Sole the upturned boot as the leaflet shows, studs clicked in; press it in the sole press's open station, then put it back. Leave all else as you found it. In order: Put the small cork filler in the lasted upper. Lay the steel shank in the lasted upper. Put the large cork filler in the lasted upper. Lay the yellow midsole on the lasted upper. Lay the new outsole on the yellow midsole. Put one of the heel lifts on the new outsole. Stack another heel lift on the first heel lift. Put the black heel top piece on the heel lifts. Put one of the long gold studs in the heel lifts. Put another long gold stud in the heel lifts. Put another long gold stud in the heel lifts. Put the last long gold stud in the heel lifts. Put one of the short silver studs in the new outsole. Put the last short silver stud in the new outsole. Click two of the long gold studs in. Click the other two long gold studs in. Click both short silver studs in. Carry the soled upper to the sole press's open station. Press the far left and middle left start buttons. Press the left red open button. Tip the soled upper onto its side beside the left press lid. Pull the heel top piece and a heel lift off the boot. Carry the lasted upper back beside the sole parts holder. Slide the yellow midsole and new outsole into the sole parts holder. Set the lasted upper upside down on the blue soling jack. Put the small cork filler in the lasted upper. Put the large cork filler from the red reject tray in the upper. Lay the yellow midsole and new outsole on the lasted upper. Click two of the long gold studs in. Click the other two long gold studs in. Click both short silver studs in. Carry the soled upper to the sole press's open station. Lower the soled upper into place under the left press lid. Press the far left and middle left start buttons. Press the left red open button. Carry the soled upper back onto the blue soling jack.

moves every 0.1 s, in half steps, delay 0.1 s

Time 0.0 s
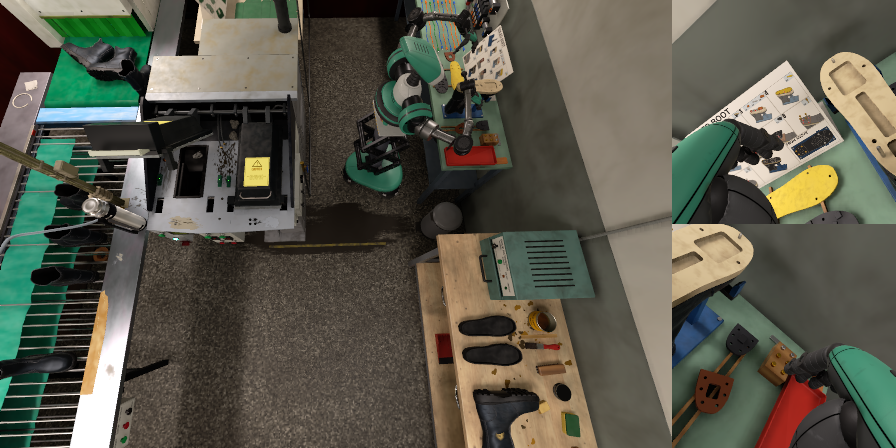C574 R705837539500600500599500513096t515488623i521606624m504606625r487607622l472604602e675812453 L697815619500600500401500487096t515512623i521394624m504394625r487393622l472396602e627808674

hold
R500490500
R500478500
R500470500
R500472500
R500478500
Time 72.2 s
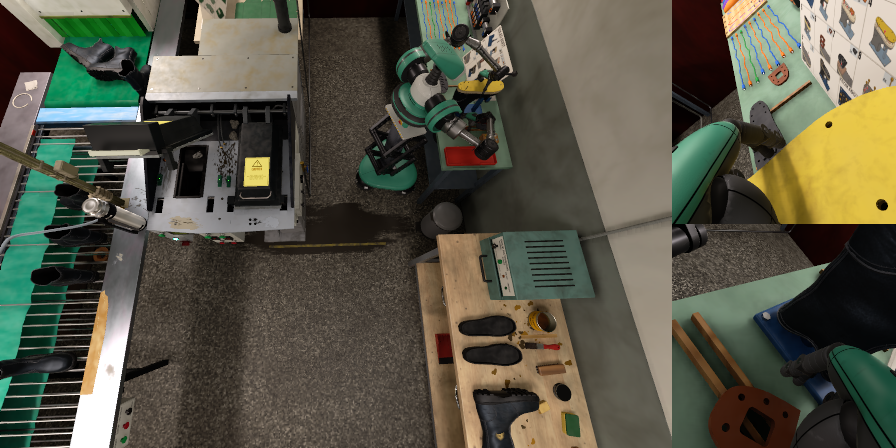C574 R733902553500600500458500591093t515493624i524601626m506601626r490540566l479539560e717829458 L741850593500600500507500400096t515512623i524394624m506394625r490460565l479461557e681792622

hold
Ll500499501
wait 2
L500470500
L499442502500502500500e488472493
L494424509500508500500e472450495
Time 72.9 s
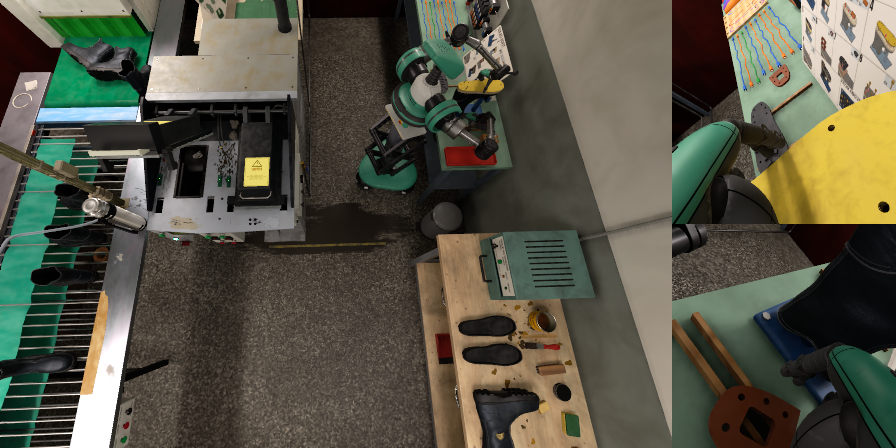C574 R733902553500600500458500591093t515493624i524601626m506601626r490540566l479539560e717829458 L741846593500600500507500400096t515512623i524394624m506394625r490460566l478461559e680792622

L487428523500516500500e463446513
L472450554500526500500e449456557
L460474585500534500500e437472600
L450490603500538500500e429494620
L447494606501538498500e419504618
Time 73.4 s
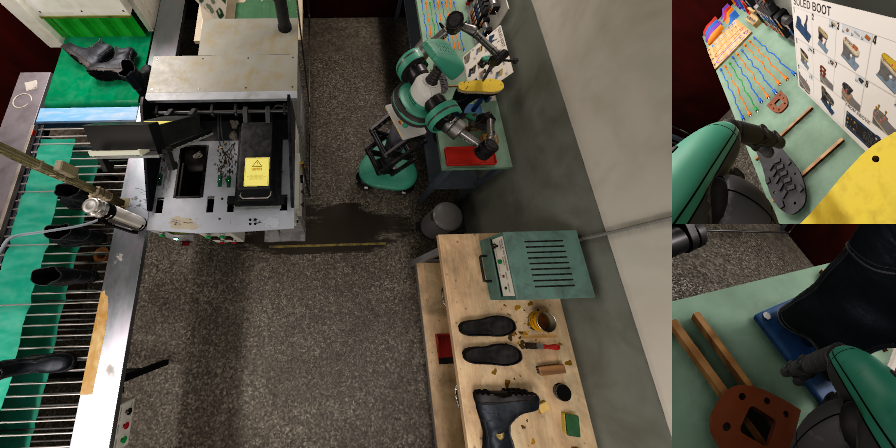C574 R733902553500600500458500591093t515493624i524601626m506601626r490540566l479539560e717829458 L735834605500600500487500401096t515512623i524394624m506394625r490460566l478461560e669781632

L448496604501536498500e412512607
L449496602502534501500e403516597
L449496602502534501500e397528590
L448498604500534500500e391540584
L447498606500536500500e387552573
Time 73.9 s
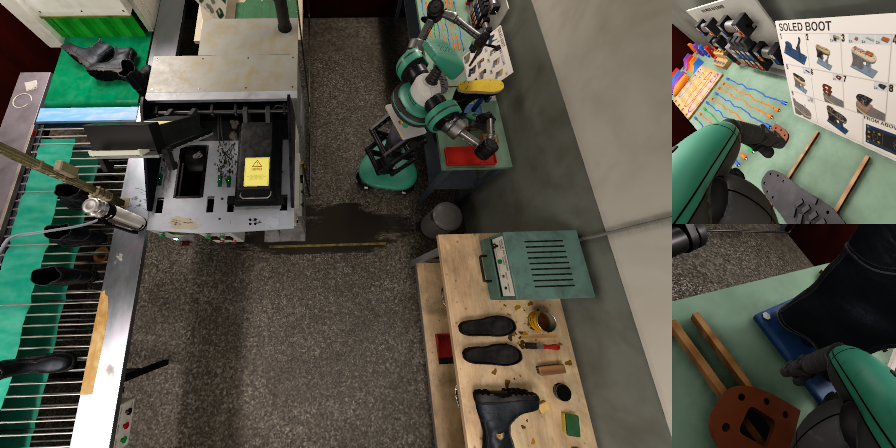C574 R733902553500600500458500591093t515493624i524601626m506601626r490540566l479539560e717829458 L721834631501600500455500410096t515512623i524394624m506394625r490460566l478461560e646785659

L448502604502536501500e387562563
L451512597502536501500e392570550
L454524589500538500500
L461542577499538502500
L468558565501538503500
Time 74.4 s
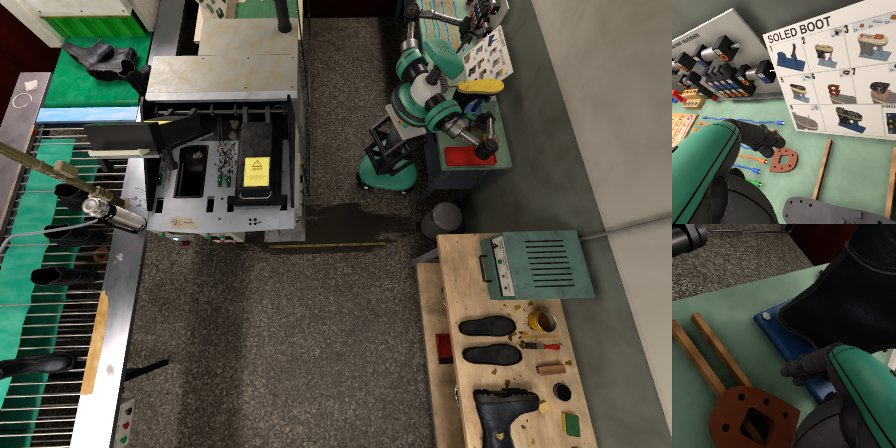C574 R733902553500600500458500591093t515493624i524601626m506601626r490540566l479539560e717829458 L708837655501600499428500430096t515512623i524394624m506394625r490460566l478461560e617801675

L476574549502538501500
L482588534502538501500
L488602519500538500500
L494610509500538500500
L497614503500536500500
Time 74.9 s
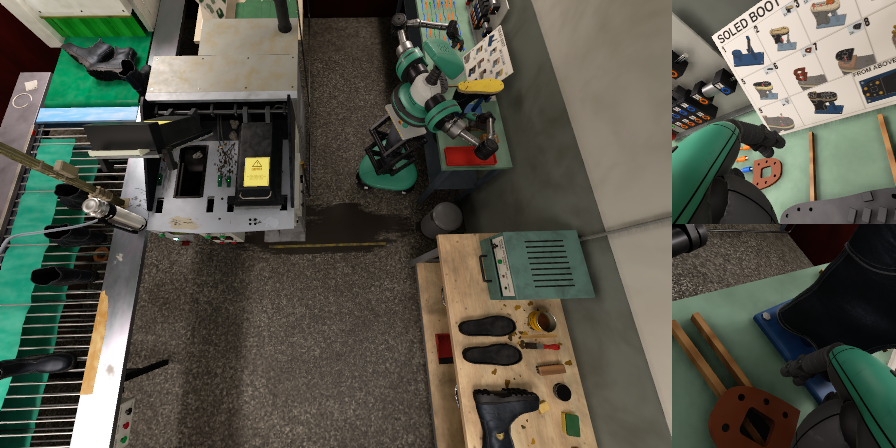C574 R733902553500600500458500591093t515493624i524601626m506601626r490540566l479539560e717829457 L704859664500600499409500458096t515512623i524394624m506394625r490460566l478461560e601819676

L499614502500536500500
L500614500500536500500
L498612499501534498500
L498602499501528498500
L500590500500520500500
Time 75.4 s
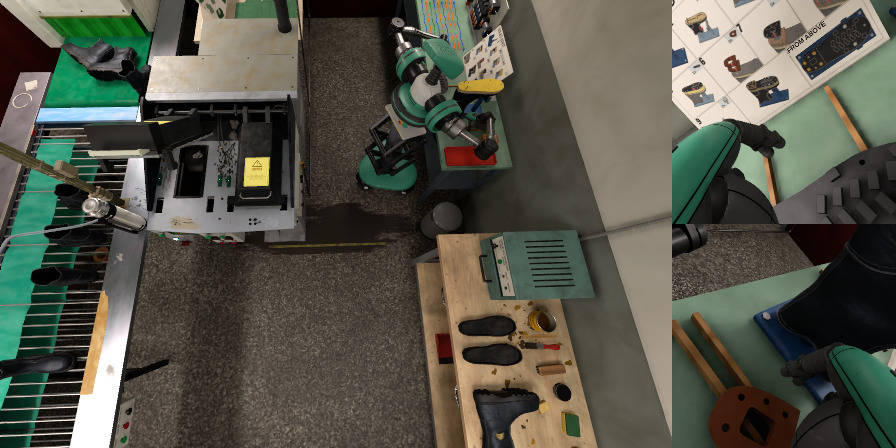C574 R733902553500600500458500591093t515493624i524601626m506601626r490540566l479539560e717829457 L704888665500600499401500488096t515512623i524394624m506394625r490460566l478461560e597825676

L501574498500512500500
L501558498500506500500
L501532498
L498512499
hold
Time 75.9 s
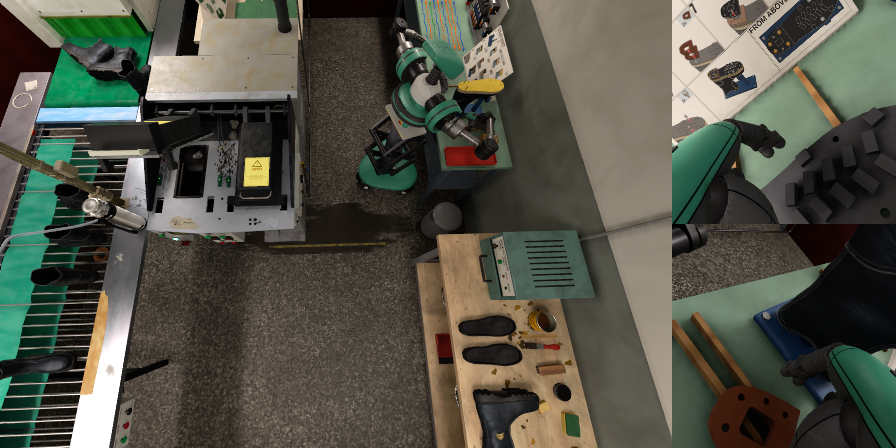C574 R733902554500600500458500591093t515493624i524601626m506601626r490540566l479539560e717829458 L704903664500600499400500496096t515512623i524394624m506394625r490460566l478461560e601826677

L500498500
L500500500
L500514500
L498530499498500499500
L499536497
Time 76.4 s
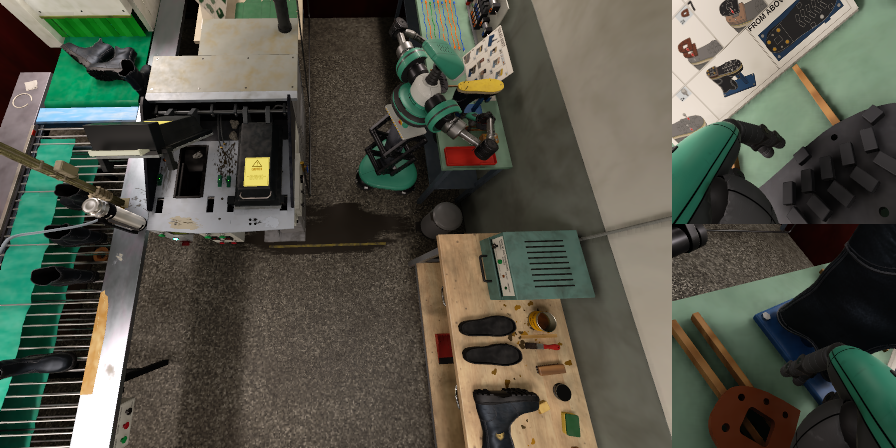C574 R733902553500600500458500591093t515493624i524601626m506601626r490540566l479539560e717829458 L704904664500600499400500496096t515512623i524394624m506394625r490460566l478461560e601826677

L499534497
L500520500501498498500
hold
hold
Lt500497501i500508502m500503500
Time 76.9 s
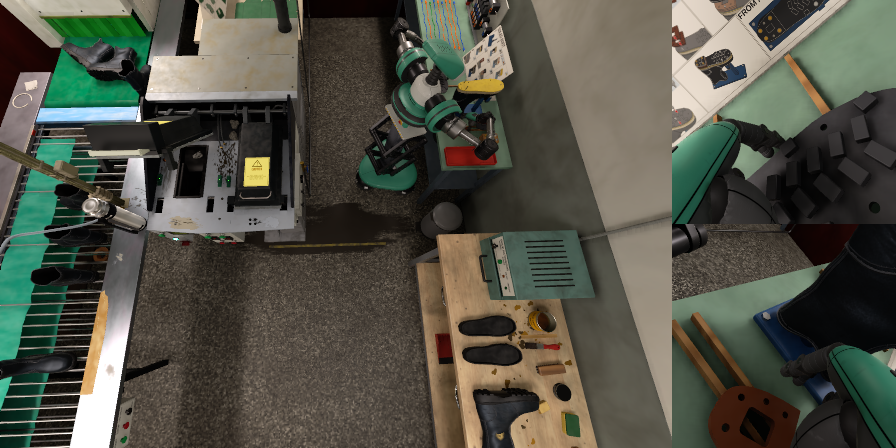C574 R733902553500600500458500591093t515493624i524601626m506601626r490540566l479539560e717829458 L704910664501600499400501495096t515512623i524394624m506394625r490460566l478461560e604826677

Lt500492502i500513502m500508500
Lt500488501i500516501m500512500
Lt500501500i499500500m500512500
Lm500512500
Lt501486503i499506501m500502500r500500499
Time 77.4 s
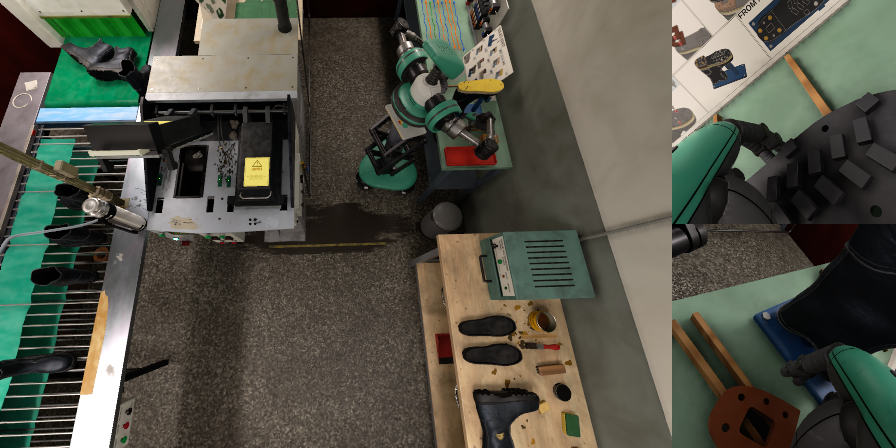C574 R733902554500600500458500591093t515493624i524601626m506601626r490540566l479539560e717829458 L704910664501600499400501495095t515512623i524401625m506404625r490460566l478461560e604826677

Lt501472504i500513501m500504500r500500497l501500497
Lt500464503i500516501m500508499
Lt500469503m500512500r500500497
Lt500472503i499518502r500500497l501500498
Lm500514500l500500498
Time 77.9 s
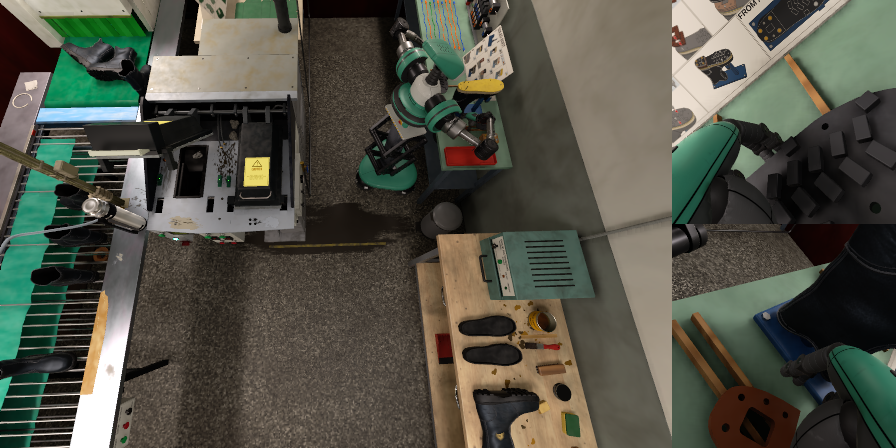C574 R733902553500600500458500591093t515493624i524601626m506601626r490540566l479539560e717829458 L703910664501600499400501495091t514507624i524401625m506402625r491460563l479461557e604826677

Lt501472503r499500497l500500498
Lm500513500r499500497l500500498
L498498499
L498486499t502471503r500499497l500499498
L500472500
L503450497500498500500
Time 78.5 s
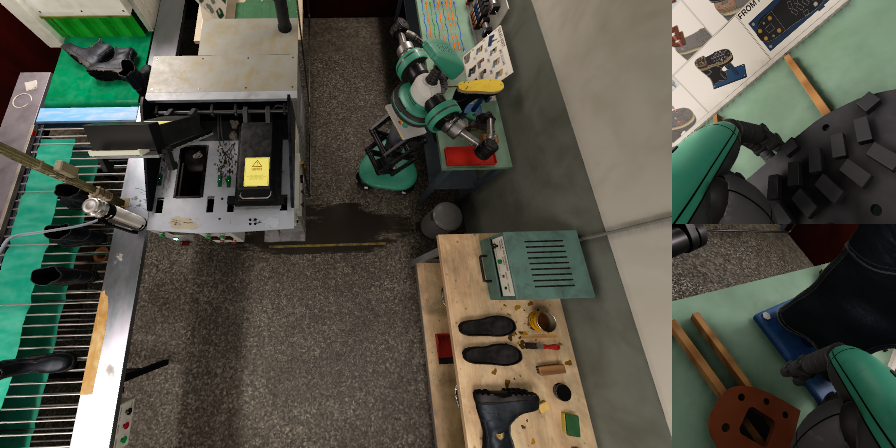C574 R733902553500600500458500591093t515493624i524601626m506601626r490540566l479539560e717829458 L703909664500600499400500495091t514508624i524402625m507403625r490460559l479460553e603826677

L506432491500492500500r500499499l500499499
L513416477500480500500
L519408462500470500500
L525406454500464500500t503471503i498517502m499512500r500499499l500499499
L527404453500462500500
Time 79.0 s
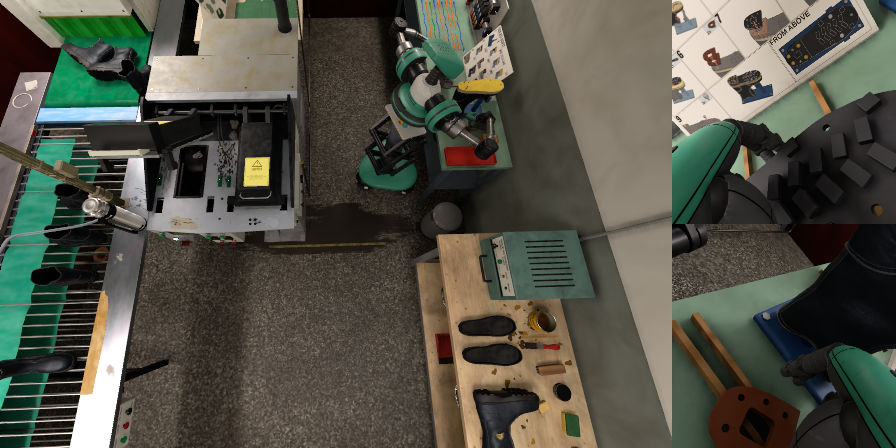C574 R733902554500600500458500591093t515493624i524601626m506601626r490540566l479539560e717829458 L706892660501600499401500483091t514508624i524402625m507403625r490459557l478459552e601825677

L528404451500460500500
L526404450498460499500
L526404450498462499500
L526404450499462502500t500471503r499499500
L526404450499462502500
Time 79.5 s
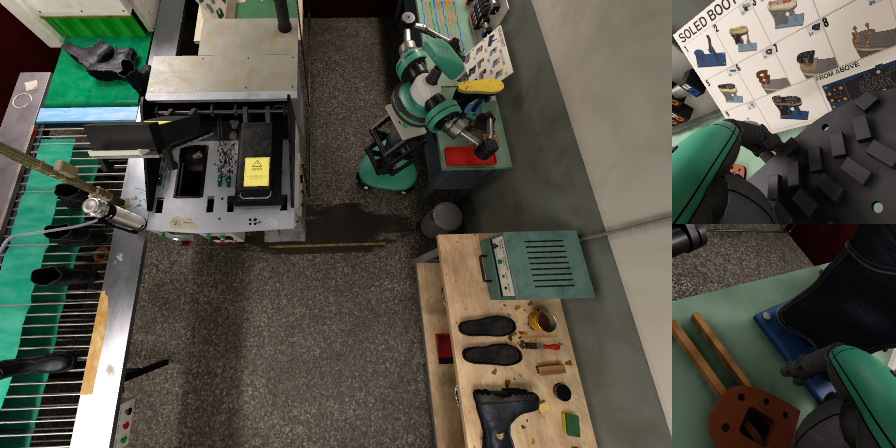C574 R733902554500600500458500591093t515493624i524601626m506601626r490540566l479539560e717829458 L713866647501600499415500448091t516508624i523401625m506404625r490458556l478458551e620814678

L526406450499462502500
L526408450500460500500e583436470
L527412448500460500500e585436460
L528420445499462502500t499472502e581438453
L530432441499462502500e582446444
